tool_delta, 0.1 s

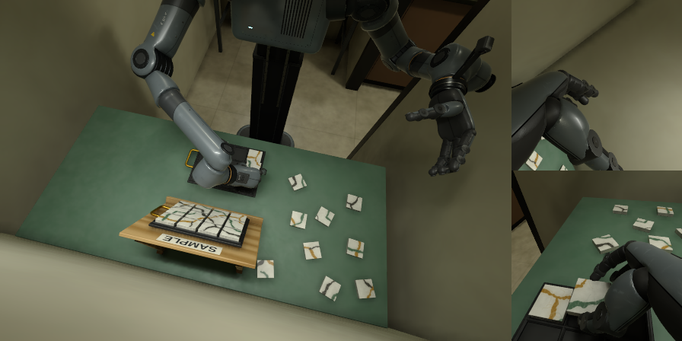R 28 773 365, 13 82 56, 94 7 -33, 31, tips 17 13 124, 26 76 125, 6 45 63, -14 43 56. L 356 378 246, -83 2 -56, -55 -24 80, 96, tips 17 13 122, 29 -106 123, 6 -107 125, -18 -107 121. Base. Camera 825, 5 91 42, 100 -5 0

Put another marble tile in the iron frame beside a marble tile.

R494496508497493497485t502512499i499488498m500500500r500500500 L500500500 B500500500
